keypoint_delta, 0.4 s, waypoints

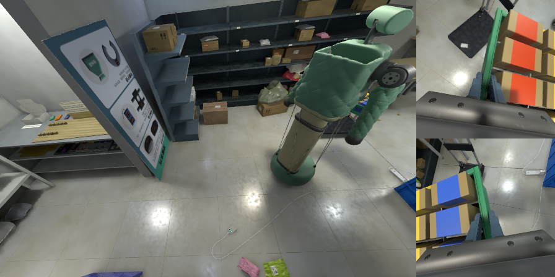R 1605 976 1236, 39 86 33, 43 15 -89, 17. L 1395 975 1530, 49 87 12, 46 -14 -88, 17. Base. Camera 1937, -7 72 69, 100 9 0

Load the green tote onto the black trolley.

R496494505502500493488497525 L501496495499498509515495478 B580490552
